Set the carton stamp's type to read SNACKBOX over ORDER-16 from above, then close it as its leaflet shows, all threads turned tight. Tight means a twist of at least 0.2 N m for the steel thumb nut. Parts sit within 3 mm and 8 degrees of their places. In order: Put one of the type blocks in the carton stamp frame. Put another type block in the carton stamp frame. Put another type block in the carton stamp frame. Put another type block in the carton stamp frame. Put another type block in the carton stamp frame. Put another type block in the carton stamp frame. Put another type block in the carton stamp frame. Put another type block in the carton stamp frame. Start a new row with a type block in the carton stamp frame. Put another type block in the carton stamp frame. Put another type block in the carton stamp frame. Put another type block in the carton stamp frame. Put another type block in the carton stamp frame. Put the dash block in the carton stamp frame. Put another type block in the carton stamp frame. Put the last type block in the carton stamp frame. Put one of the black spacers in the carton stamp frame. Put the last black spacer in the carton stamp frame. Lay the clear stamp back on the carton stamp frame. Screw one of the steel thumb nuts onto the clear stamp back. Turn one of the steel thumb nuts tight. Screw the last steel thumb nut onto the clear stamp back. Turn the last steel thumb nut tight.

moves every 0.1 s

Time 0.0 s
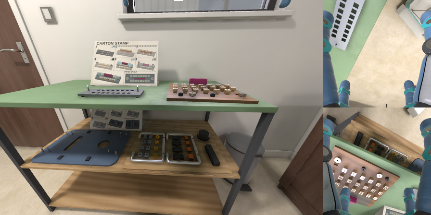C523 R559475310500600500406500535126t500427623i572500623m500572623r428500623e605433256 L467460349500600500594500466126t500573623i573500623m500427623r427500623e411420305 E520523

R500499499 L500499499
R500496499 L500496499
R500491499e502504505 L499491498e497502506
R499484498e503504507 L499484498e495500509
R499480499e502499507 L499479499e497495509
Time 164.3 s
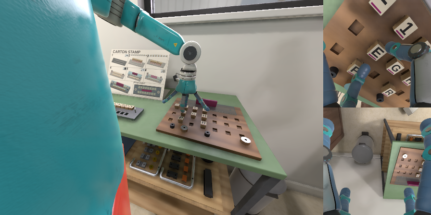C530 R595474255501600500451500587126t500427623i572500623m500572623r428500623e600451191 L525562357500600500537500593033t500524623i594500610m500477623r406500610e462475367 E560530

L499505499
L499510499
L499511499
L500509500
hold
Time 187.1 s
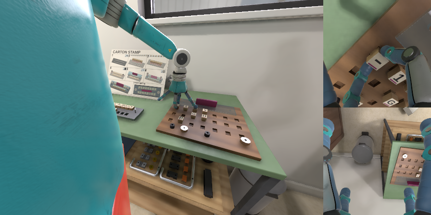C530 R595474255501600500451500587126t500427623i572500623m500572623r428500623e600452191 L520568374500600500537500593019t500515623i596500609m500483624r409500613e459475367 E560530

L500495500t500482490i494500505r504500503
L499490499t500483490i494500504r503500502
L497483499i495500504m500526484r502500501
L490472498i495500504
L479466496i494500504r499500499
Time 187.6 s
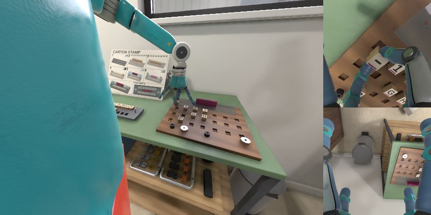C530 R595474255501600500451500587126t500427623i572500623m500572623r428500623e600452191 L518561373500600500537500593018t500515623i589500615m500483623r418500619e455471367 E560530

L464475494500499500500
L452489493
L446497492500499500500i495500503
L446499492i494500503
L446499491499499500500
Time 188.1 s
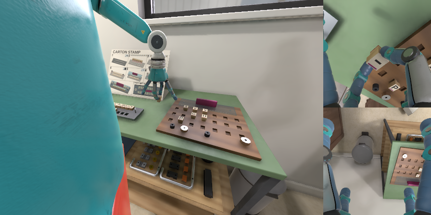C530 R595474255501600500451500587126t500427623i572500623m500572623r428500623e600452191 L494554370500600500536499593018t500515623i581500619m500483623r419500620e434461362 E560530

L446499491499499500500
L446500492500498500500i497500501
L446500492
L447499491
L447500492499499500500e475482475
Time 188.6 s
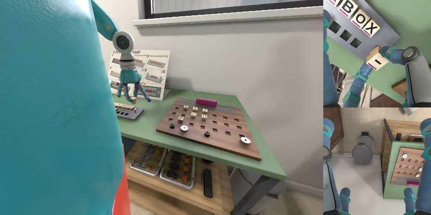C530 R595474255501600500451500587126t500427623i572500623m500572623r428500623e600452191 L466555365500600500534500594018t500515623i576500621m500483623r419500620e417449350 E560530

L452507493
L460515494500499500500
L475520496
L491519498
L499511499
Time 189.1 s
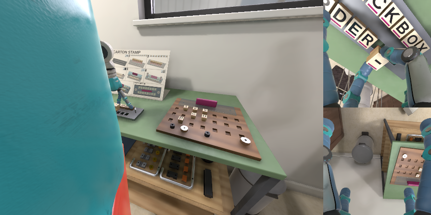C530 R595474255501600500451500587126t500427623i572500623m500572623r428500623e600452191 L449562363500600500532500595018t500515623i576500621m500483623r419500620e413448347 E560530

L500503500
hold
hold
Lt500484491i506500497
Li510500495
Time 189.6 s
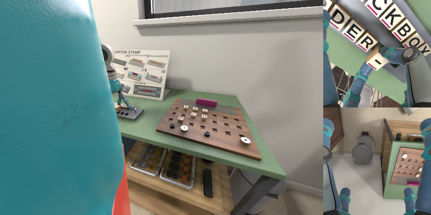C530 R595474255501600500451500587126t500427623i572500623m500572623r428500623e600452191 L449563363500600500532500595018t500515623i577500621m500483623r419500620e414448347 E560530

Li510500495
Li509500494
Li509500494
Li508500494
Li508500494
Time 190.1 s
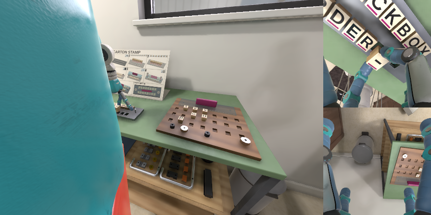C530 R595474255501600500451500587126t500427623i572500623m500572623r428500623e600452191 L449563363500600500532500595018t500515623i591500613m500483623r419500620e414448347 E560530

hold
hold
L500500500
L500502501
L499504501
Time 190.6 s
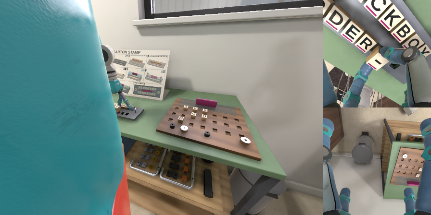C530 R595474255501600500451500587126t500427623i572500623m500572623r428500623e600452191 L449564363500600500532500595018t500515623i596500609m500483623r419500620e414449348 E560530

L499505500
L500505500
L500505500
L500505500
L499504500
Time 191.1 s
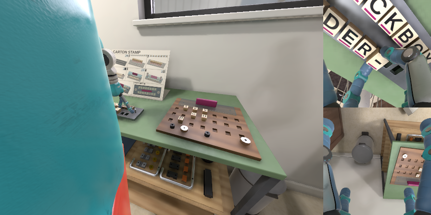C530 R595474255501600500451500587126t500427623i572500623m500572623r428500623e600452191 L449568363500600500532500595018t500515623i596500609m500483623r419500620e416451350 E560530

L499504499
L500502499
L500500500
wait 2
Lt500488494i502500498m500520489r497500498
L500498500t500496498i501500499m500507497r499500499
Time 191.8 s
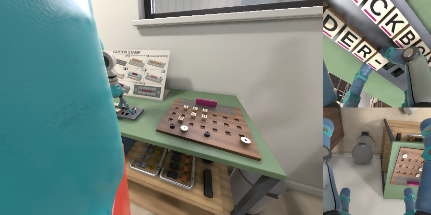C530 R595474255501600500451500587126t500427623i572500623m500572623r428500623e600452191 L449569363500600500532500595018t500515623i597500608m500483623r419500620e416452351 E560530

L500497500t500501500i499500500m500499500r499500500
L500496500t500502500i499500501m500498500
L500490499t500503500m500497500
L502482499t500504500i500500501m500496500
L515476501t500506499i500500501m500494499r492500495
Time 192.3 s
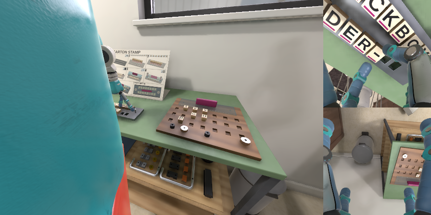C530 R595474255501600500451500587126t500427623i572500623m500572623r428500623e600452191 L450563363500600500532500595027t500520624i596500609m500479624r419500620e415449349 E560530

L530474502m500496499r489500492
L544483504500501500500
L552493504t500501500i501500499r495500496
L556498504500501500500
L555499504500501500500r492500494
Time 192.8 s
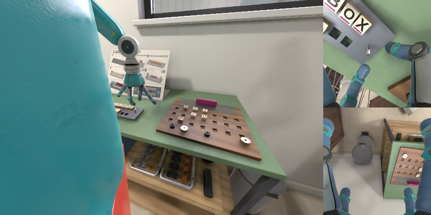C530 R595474255501600500451500587126t500427623i572500623m500572623r428500623e600452191 L476558365500600500534500594034t500524623i596500608m500476623r412500615e421454354 E560530

L556499504500501500500r492500493
L555498504500501500500e538519520
L555498504r494500495e541517517
L556498504501502500500r497500497
L555499504r497500497
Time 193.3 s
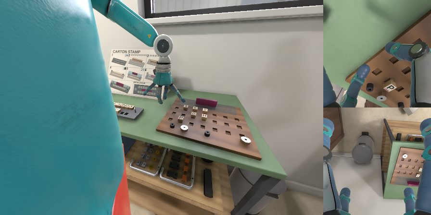C530 R595473255501600500451500587126t500427623i572500623m500572623r428500623e600451191 L505557368500600500536500593034t500524623i596500608m500476623r406500610e442464365 E560530

L555499504500501499500r497500498
L553500504
L548502503500501500500
L533508502r499500499
L518512501
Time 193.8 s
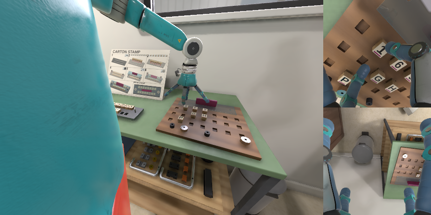C530 R595473255501600500451500587126t500427623i572500623m500572623r428500623e599451191 L529560369499600499537501593034t500524623i596500608m500476623r404500608e464473367 E560530

L506509500501500499500
hold
hold
hold
L499505500
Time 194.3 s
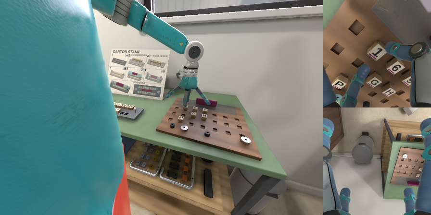C530 R595473255501600500451500587126t500427623i572500623m500572623r428500623e600451191 L530562369500600500537500593034t500524623i596500608m500476623r404500609e466475367 E560530

L499510500
L500512499
L500509499
L499505500
hold
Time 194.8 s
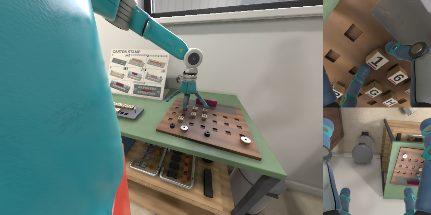C530 R595473255501600500451500587126t500427623i572500623m500572623r428500623e600451191 L530568369500600500537500593034t500524623i596500608m500476623r404500609e467477367 E560530

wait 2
Lt500493500i502500498m500504501r498500498
hold
Lm500504501r498500498
Lm500505500
hold
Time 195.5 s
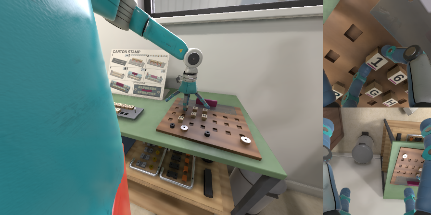C530 R595473255501600500451500587126t500427623i572500623m500572623r428500623e600451191 L530568369500600500537500593023t500517623i598500607m500480624r402500607e467478367 E560530

hold
Lm500504498
Lt500499500m500506498
Lt500498500m500507497
Lm500507497
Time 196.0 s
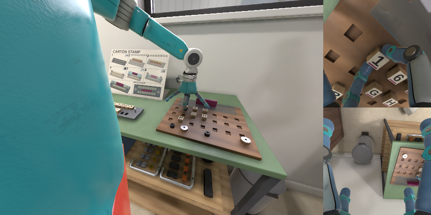C530 R595473255501600500451500587126t500427623i572500623m500572623r428500623e600451191 L530568369500600500537500593021t500518624i598500606m500483623r402500607e467478367 E560530

Lt500496499m500507497
Lt500495497
Lt500495498i498500502m500503499r502500502
L499498499t500489495i497500503m500512494r504500504
Lt500483492i495500504m500521488r505500504
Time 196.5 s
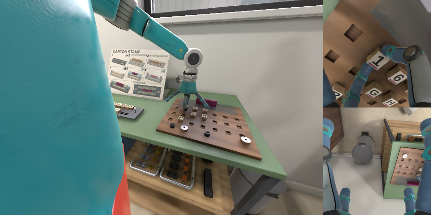C530 R595473255501600500451500587126t500427623i572500623m500572623r428500623e600451191 L530567369500600500537500593020t500517623i597500608m500484623r403500608e467477367 E560530

L499497500t500482490i495500504m500525485r505500504
L500495500i495500504r505500504
L500489500i495500504r505500504
L497481499t500484491i495500504m500525485r505500504
Re500499500 L487471498i495500504r505500504e484480501
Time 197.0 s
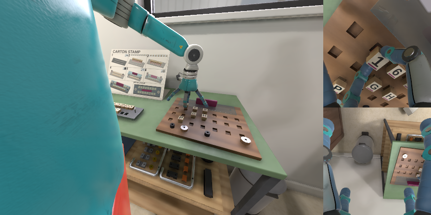C530 R595473255501600500451500587126t500427623i572500623m500572623r428500623e600451191 L530563369500600500537500593018t500515623i590500614m500484623r411500614e466475367 E560530

L475466497500499500500i494500504r506500504e474473500
L460476495e462477499
L449490493499499500500i494500503r506500504
L444497494499499500500i494500503m500525484r506500503
L442500493i494500503
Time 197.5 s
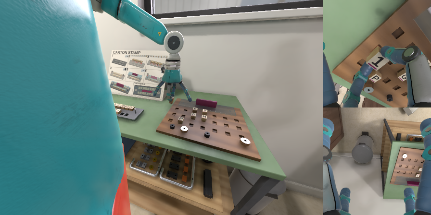C530 R595475255501600500451500587126t500427623i572500623m500572623r428500623e600452191 L509555367500600500536500593018t500515623i582500618m500484623r418500619e446465365 E560530

L443499493500499500500
L443499493500498500500i496500502m500525485r503500502
L444499494i496500502r504500502
L444499493
L444499493500499500500r501500500
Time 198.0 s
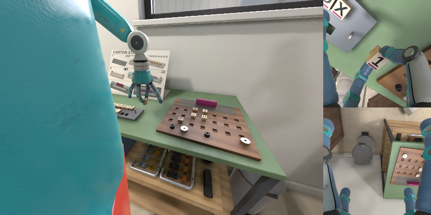C530 R595474255501600500451500587126t500427623i572500623m500572623r428500623e600452191 L479555364500600500534500594018t500515623i576500621m500484623r424500622e423455356 E560530

L444501493r501500500e468481473
L448507494499498501500
L457514495
L473519497
L489520499
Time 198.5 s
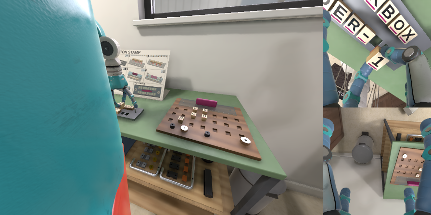C530 R595474255501600500451500587126t500427623i572500623m500572623r428500623e600451191 L455560361500600499532501595018t500515623i575500622m500484623r425500622e414448347 E560530

L498512500
L500504500
hold
hold
Li507500497m500525484r493500497
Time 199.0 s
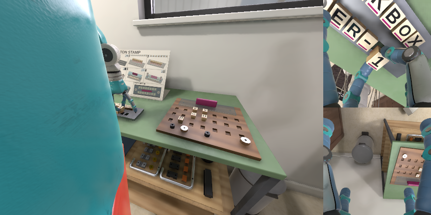C530 R595474255501600500451500587126t500427623i572500623m500572623r428500623e600451191 L454564361500600499532501595018t500515623i575500622m500484623r425500622e415450349 E560530

L500498500501500499500i510500495r492500496
Li510500495
L499499499500500500500i509500494
Li508500494
Li507500495
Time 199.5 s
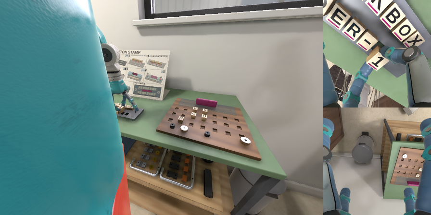C530 R595474255501600500451500587126t500427623i572500623m500572623r428500623e600451191 L454563361500600500532500595018t500515623i588500615m500484623r417500618e415450349 E560530

Li508500494
Li507500494
hold
hold
L500499500502500499500
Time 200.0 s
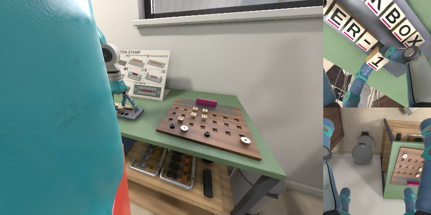C530 R595474255501600500451500587126t500427623i572500623m500572623r428500623e600451191 L454563361500600500532500595018t500515623i596500608m500484623r417500618e415450349 E560530

L500499501504500499500
L499501500504500499500
L499503500503500499500
L500504500
L500504500
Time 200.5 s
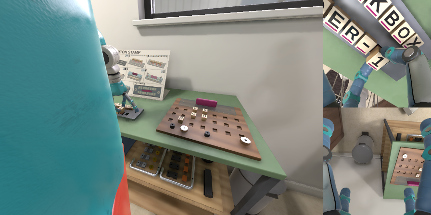C530 R595474255501600500451500587126t500427623i572500623m500572623r428500623e600451191 L454565361502600505532495595018t500515623i597500607m500484623r417500618e416450350 E560530

L500505499
L500505499
L499505500
L499505500
L500503500
